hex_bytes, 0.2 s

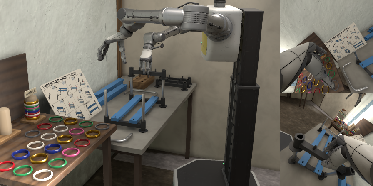R 48 583 2252, -1 100 -1, -33 -1 -94, 19, tips 15 31 134, 27 67 136, 7 67 135, -12 47 60. L -128 376 1701, -6 100 2, 95 7 -31, 104, tips 9 10 133, 25 -112 135, 6 -113 135, -11 -113 131. Base. Camera 809, 0 31 95, 100 0 0

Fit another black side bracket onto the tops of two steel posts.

800800800800800800CD57FD7F27F980180D7F7801811802800800800800800800800800800000800800800800800800800800800800800800800800800
